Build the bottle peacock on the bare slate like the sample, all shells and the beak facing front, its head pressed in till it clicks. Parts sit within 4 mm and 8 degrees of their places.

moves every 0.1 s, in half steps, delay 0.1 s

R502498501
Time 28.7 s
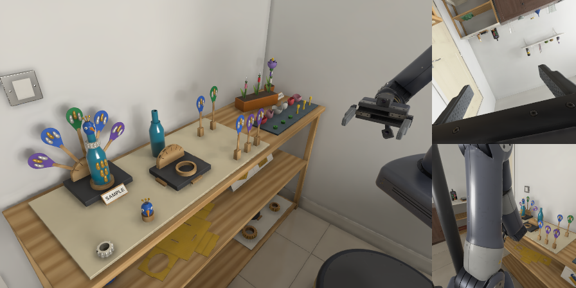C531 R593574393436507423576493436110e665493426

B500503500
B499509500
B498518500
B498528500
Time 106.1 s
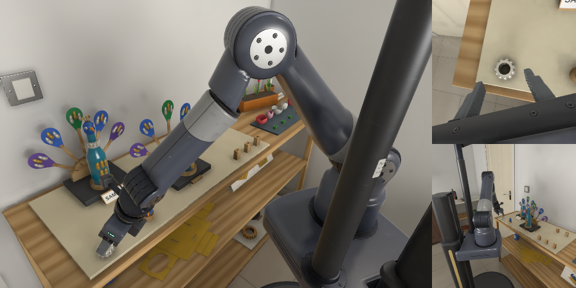C531 R438638363451586514528500596066e517520364

hold
R501500502
R499500502
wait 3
R497510503
R489526505502500499500
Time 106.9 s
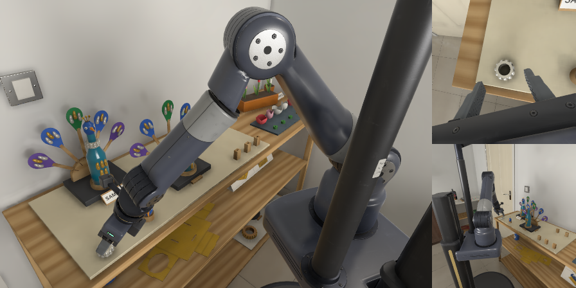C531 R437638363451586514528500596066e517520364

R481542507
R478548510
R480540509
R485528506
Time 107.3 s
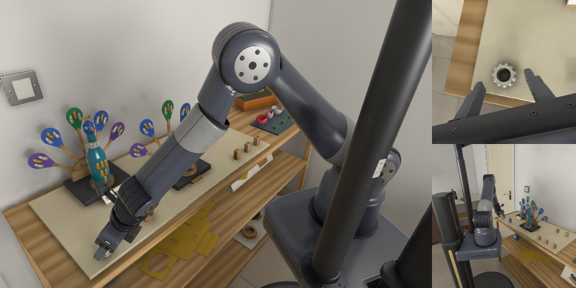C531 R433646365451586515528499596066e511527364

R492514502
hold
hold
hold
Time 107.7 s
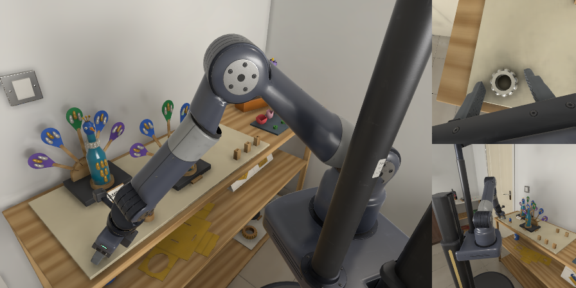C531 R431650365451586515528500596066e508530364

R502500501500500500470
hold
hold
R502498499
hold
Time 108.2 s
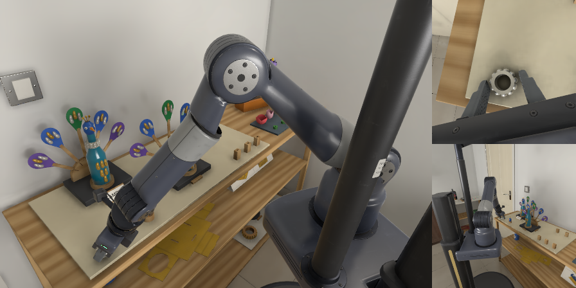C531 R431650366451586515528500596045e508530364

hold
R502486499
R502464501500500500493
R507438511500500500504
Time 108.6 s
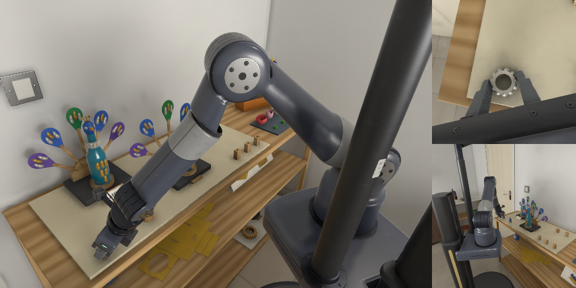C531 R431647365451586515528500596042e510528364

R515416525500502500500
R523410541500506500500
R532414558500510500500
R537422569500512500500
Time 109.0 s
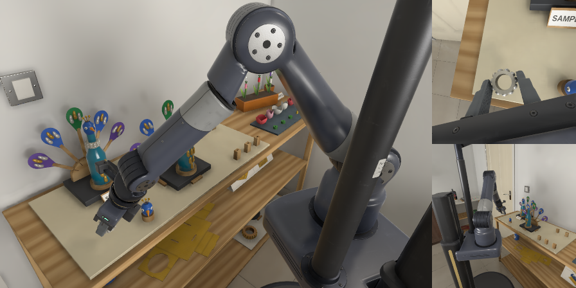C531 R435631372452586516531500595042e517519367

R542428574500512500500
R543434578500510500500
R544436581500510500500
R544440581500512500500
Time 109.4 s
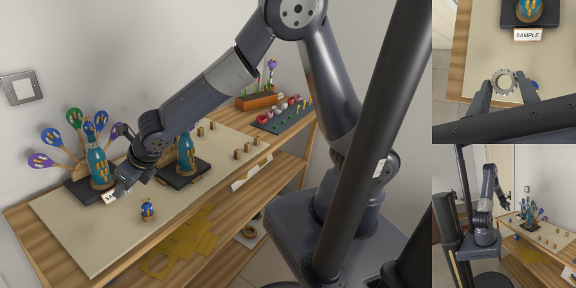C531 R445614390453586520539500592042e533505376

R546442581502512499500
R547442585502512499500
R547444585500512500500
R550448586500512500500
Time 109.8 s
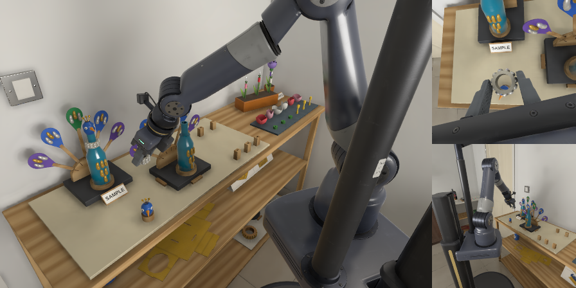C531 R454602407455586524547500588042e546499382

R550448588502512499500
R550452586502512499500
R548456589500510500500
R551460592500510500500
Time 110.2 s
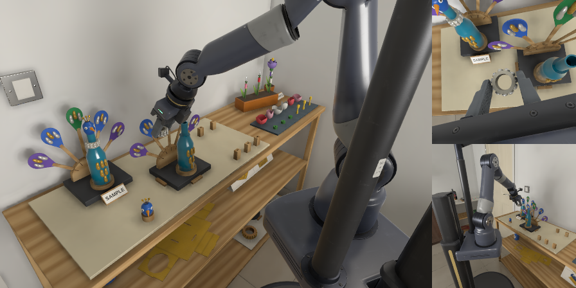C531 R464593424457586527553500584042e554496384

R554466593502512499500
R549482584502510499500
R539504570500508500500
R527526547
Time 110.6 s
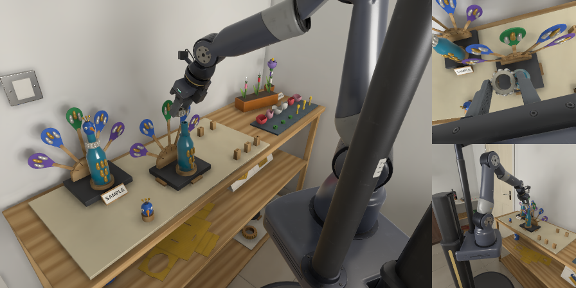C531 R474588442459586530559500581042e561494387

R517538525502502499500
R509532510
hold
hold
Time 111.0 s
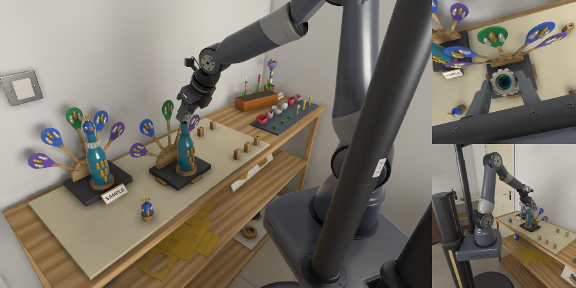C531 R477595447460586531560500580042e558495391

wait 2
R500500500
R499504498
R499508498
R501510498
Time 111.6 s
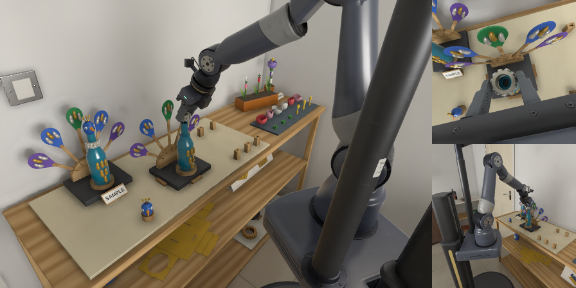C531 R476595447460586531560500580042e558496391

R501510498
R502510499
R502512499
R502512499
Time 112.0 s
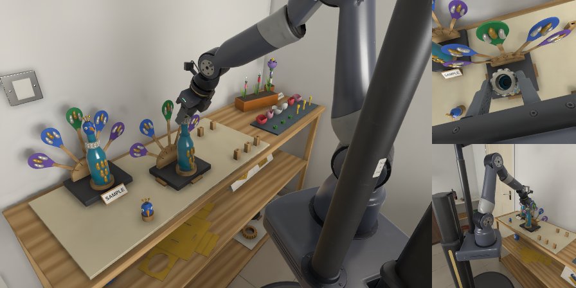C531 R476598447460586531560500580042e556496392

R502510499
R502510499
R502510499
R502510499
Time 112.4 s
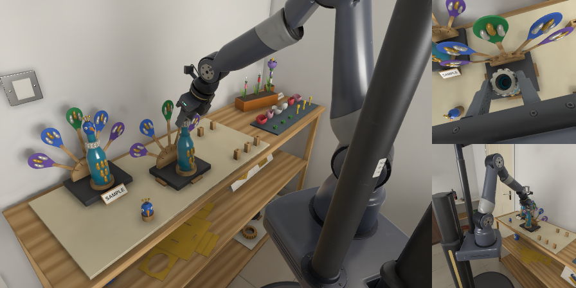C531 R476600447460586531560500580042e555497393

R504510501
R504510501
R502510499
R502510499
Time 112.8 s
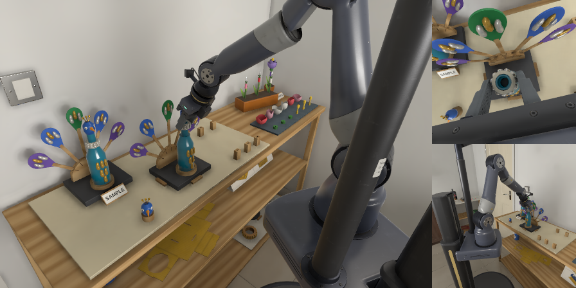C531 R476603447460586531560500580042e554497393

R502510499
R502510499
R502510499
R502510499
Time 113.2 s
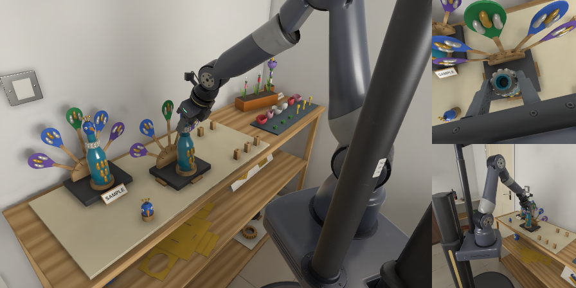C531 R476605447460586531560500580042e553498394

R502512499
R502512499
R502510499
R502508501
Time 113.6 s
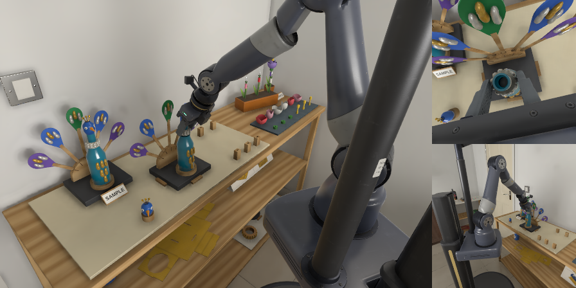C531 R476608447460586531560500580042e551499395

hold
hold
R504500499500500500514
hold
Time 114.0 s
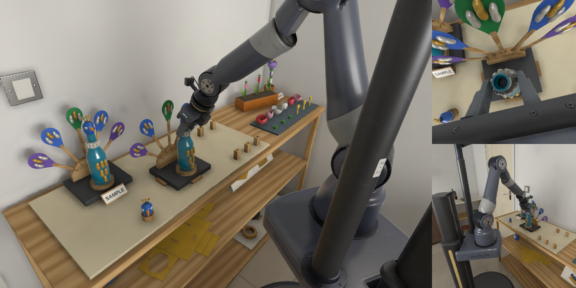C531 R476609447460586531560500580042e551499396

hold
hold
hold
R509484496
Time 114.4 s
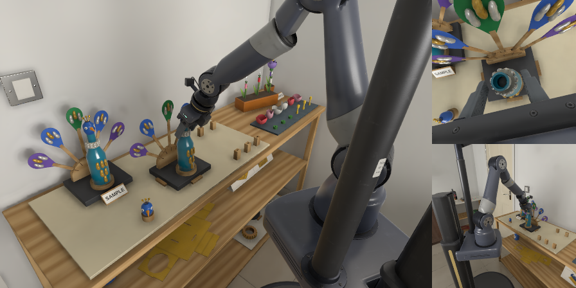C531 R476609447460586531560500580056e551499396

R519464487
R529440478
R537424469
R532432458500502500500
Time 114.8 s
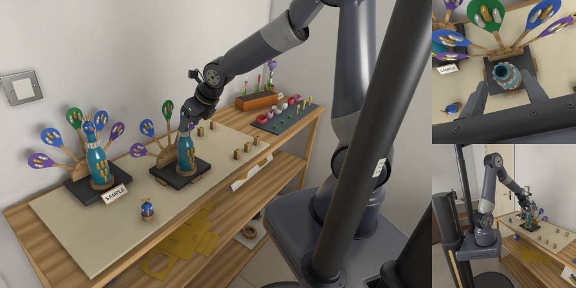C531 R482598442459586531560500580056e561494388

R519452447498504501500
R501484432498504501500
R486508417499506498500
R474528410499508498500
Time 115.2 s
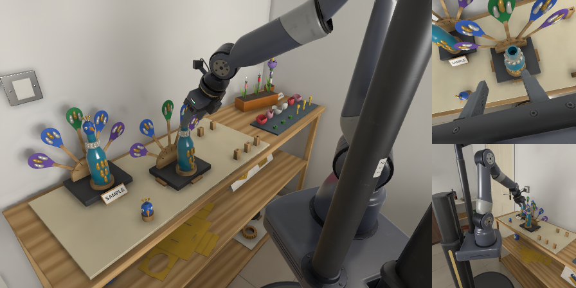C531 R483592431460586532563500578056e568492382

R468540411498508501500
R467550415498506501500
R464556418498506499500
R461560421498508499500
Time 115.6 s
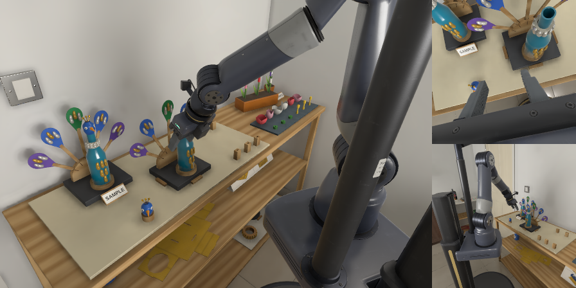C531 R476601412463586534567499575056e561493380

R462560427498508501500
R461564432498508501500
R460570436498508501500
R460576449498508501500
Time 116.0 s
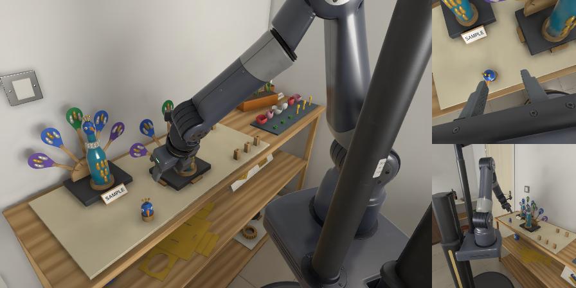C531 R465617395466587536572499570056e540501374

R459582463498508501500
R462582483
R468576502498502501500
R477560516
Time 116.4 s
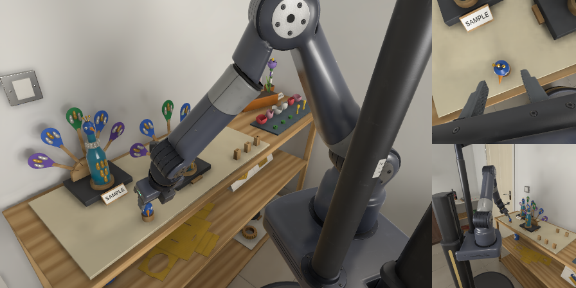C531 R458633390468587537574499567056e526510371

R482548519
R486540518
R488534516
R492520510
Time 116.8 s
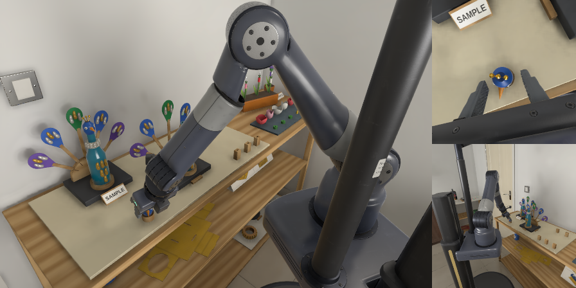C531 R453644394468587537575500567056e516520374

R499508504
hold
hold
R497498503
R493496506
